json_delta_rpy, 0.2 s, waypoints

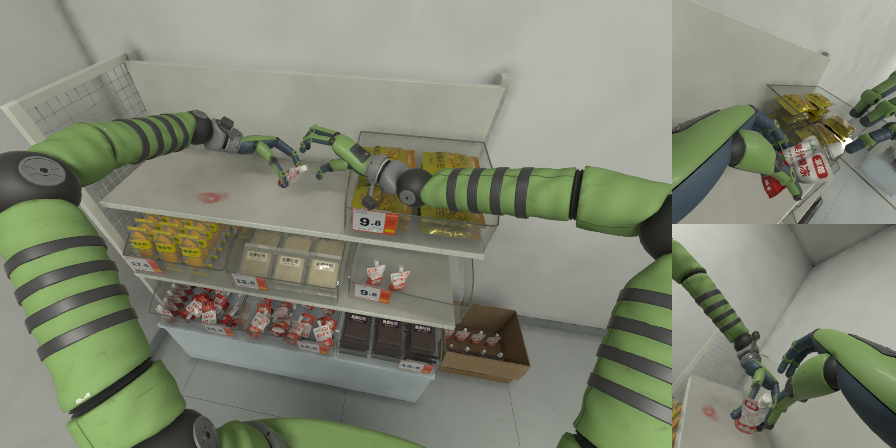R 635 177 1246, 36 77 -53, 22 48 85, 59, tips 15 4 146, 23 78 144, 6 78 144. L 673 256 1167, -31 -70 -64, -91 41 -1, 41, tips 15 -9 147, 23 -65 143, 6 -66 144. Camera 54 16 1648, 69 13 -71, 18 -98 0

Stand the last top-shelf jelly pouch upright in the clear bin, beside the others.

{"right": {"position": {"x": 0.0, "y": -0.1, "z": 0.0}, "rotation": {"roll": -0.3, "pitch": 0.2, "yaw": 0.0}, "grip": 0.49, "thumb": {"thumb_x": -0.1, "thumb_y": -0.4, "thumb_z": -0.3}, "index": {"index_x": -0.1, "index_y": 0.2, "index_z": 0.0}, "middle": {"middle_x": 0.0, "middle_y": -0.3, "middle_z": 0.0}}, "left": {"position": {"x": -0.1, "y": 0.2, "z": 0.7}, "rotation": {"roll": 0.2, "pitch": 0.1, "yaw": 0.3}, "grip": 0.22, "thumb": {"thumb_x": 0.1, "thumb_y": -3.5, "thumb_z": 0.5}, "index": {"index_x": -0.7, "index_y": 2.1, "index_z": -0.5}, "middle": {"middle_x": -0.1, "middle_y": 1.4, "middle_z": -0.5}}}
